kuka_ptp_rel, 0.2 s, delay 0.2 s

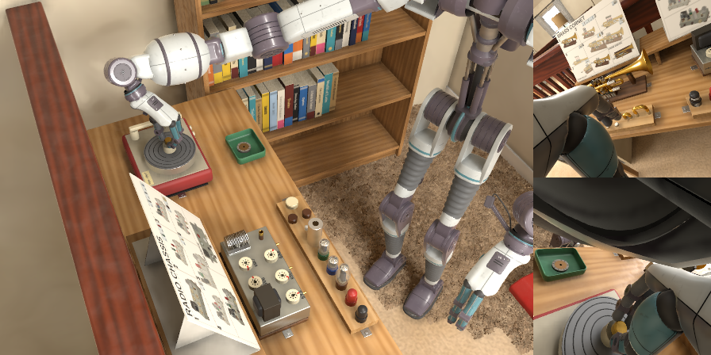R joints 53 43 -13 46 72 -113 -115, 644 -608 144, 0 -1 -100, -20 98 -1, 16, tips 21 37 153, 34 74 155, 9 73 155. L joints 61 78 -71 125 43 -58 58, 556 356 212, 0 0 -100, -100 0 0, 119, tips 21 14 152, 30 -130 154, 6 -130 154. Torso joints 568. Base. Camera 1369 478 1404, -48 -45 -75, -68 73 0

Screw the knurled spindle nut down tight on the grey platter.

R: PTP_REL {A1 -3.08, A2 1.86, A3 0.68, A4 3.67, A5 4.34, A6 4.82, A7 8.90}
R: GRIP(0.0)
R: SET_index({index_x -0.3, index_y -1.3, index_z -1.1})
L: PTP_REL {A1 0.03, A2 0.03, A3 0.03, A4 0.14, A5 -0.06, A6 -0.10, A7 0.08}
SET_base({forward 0.1, left 0.0, turn_left -0.04})
